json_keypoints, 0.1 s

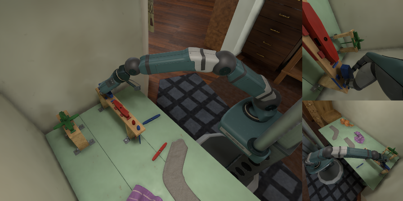R 567 597 208, 56 -2 -83, 5 100 0, 10, tips 15 28 124, 16 62 125, 7 45 63. Base. Camera -32 755 854, 50 -37 -78, -59 -81 0
{"arm": {"points": [499.9, 600.1, 307.0, 566.6, 582.2, 207.7, 568.0, 612.4, 207.7], "thumb": [15.3, 28.1, 124.2], "index": [16.0, 62.3, 125.3], "middle": [6.8, 44.6, 62.6]}, "base": [0.0, 0.0, 0.000]}

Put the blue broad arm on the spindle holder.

{"arm": {"points": [501.3, 602.7, 300.4, 567.4, 589.8, 200.6, 568.5, 609.7, 200.8], "thumb": [16.4, 40.3, 120.9], "index": [17.0, 51.6, 122.1], "middle": [6.8, 44.7, 62.7]}}
